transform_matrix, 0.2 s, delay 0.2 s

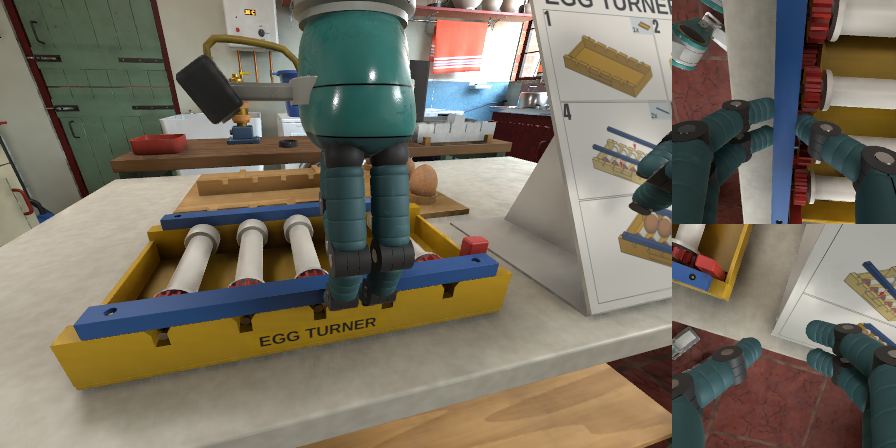R 429 -99 122, 32 23 -92, 83 -54 16, 32, tips 0 -25 145, 12 24 147, -12 24 146. L 340 88 54, -5 -2 -100, 82 57 -5, 10, tips 0 15 144, 12 -13 145, -12 -12 146. Base. Head 22 25. Camera 188 34 170, 84 34 -42, 38 -93 0
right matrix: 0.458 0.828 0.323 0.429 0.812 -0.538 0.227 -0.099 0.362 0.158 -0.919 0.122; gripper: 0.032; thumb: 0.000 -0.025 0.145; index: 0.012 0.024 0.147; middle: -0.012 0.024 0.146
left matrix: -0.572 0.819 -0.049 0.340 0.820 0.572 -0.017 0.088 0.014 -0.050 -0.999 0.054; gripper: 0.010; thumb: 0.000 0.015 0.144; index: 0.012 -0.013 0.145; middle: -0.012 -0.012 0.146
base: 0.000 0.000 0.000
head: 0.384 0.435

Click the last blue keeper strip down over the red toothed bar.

right matrix: 0.457 0.828 0.324 0.428 0.812 -0.538 0.227 -0.099 0.363 0.159 -0.918 0.122; index: 0.012 0.023 0.146; middle: -0.012 0.024 0.147
left matrix: -0.572 0.819 -0.049 0.340 0.820 0.572 -0.015 0.089 0.016 -0.049 -0.999 0.063; gripper: 0.000; thumb: 0.000 -0.010 0.132; index: 0.012 0.006 0.138; middle: -0.012 0.006 0.138
